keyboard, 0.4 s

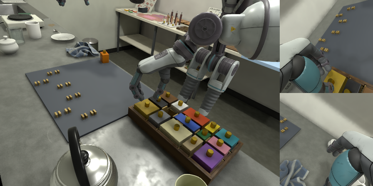R -342 176 1085, 0 100 0, -76 0 -64, 119, tips 21 -14 152, 30 130 154, 6 130 155. L 63 333 485, -1 100 -3, 100 1 8, 29, tips 21 -33 153, 34 -82 155, 9 -83 154. Base. Camera 1339, 6 56 82, 99 -10 0

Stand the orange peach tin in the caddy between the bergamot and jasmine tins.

L> a33 r14 w67 q1 x1 middle 0 1 0
